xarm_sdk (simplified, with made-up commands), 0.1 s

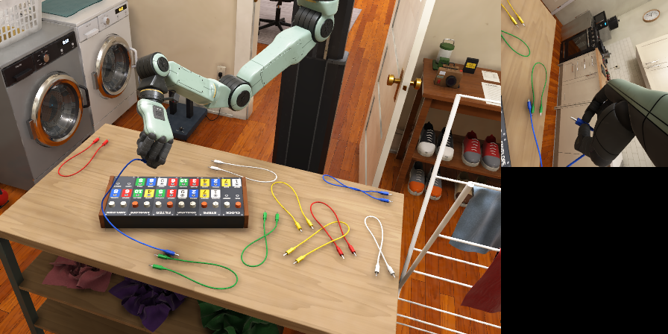R 831 -285 269, 44 -27 -85, 60 80 6, 0, tips 23 43 128, 25 66 131, 8 54 75, -14 52 67. Base. Camera 1662 220 993, -77 -20 -60, -30 95 6
arm.set_servo_cartesian([830.6, -285.2, 269.2, 176.0, 31.2, 140.7])
arm.set_gripper_position(0)
arm.move_thumb(22.9, 43.4, 128.2)
arm.move_index(24.7, 65.8, 131.0)
arm.move_middle(8.0, 54.3, 75.4)
arm.move_ring(-13.7, 52.0, 67.2)
base.move(0.0, 0.0, 0.0)

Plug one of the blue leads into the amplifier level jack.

arm.set_servo_cartesian([823.4, -333.7, 238.2, 177.3, 37.9, 143.9])
arm.move_thumb(24.9, 66.4, 115.2)
arm.move_index(30.6, 41.9, 112.1)
arm.move_ring(-13.7, 52.0, 67.1)
